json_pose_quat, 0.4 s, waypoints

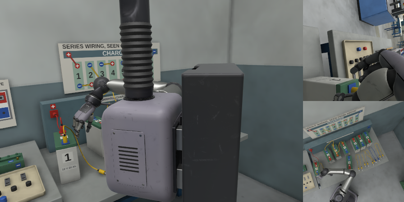R 389 -238 207, 31 -10 -95, 14 99 -6, 27, tips 13 12 105, 12 67 105, 5 36 62, -8 34 56. Base. Camera -119 422 503, 31 -92 -22, -95 -31 -4
{"arm": {"position": [0.389, -0.238, 0.207], "rotation": [0.158, 0.066, 0.984, -0.040], "gripper": 0.027, "thumb": [0.013, 0.012, 0.105], "index": [0.012, 0.067, 0.105], "middle": [0.005, 0.036, 0.062], "ring": [-0.008, 0.034, 0.056]}, "base": [0.000, 0.000, 0.000]}

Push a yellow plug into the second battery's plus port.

{"arm": {"position": [0.345, -0.279, 0.124], "rotation": [-0.131, 0.050, 0.988, -0.068], "index": [0.013, 0.067, 0.105], "ring": [-0.008, 0.034, 0.055]}}
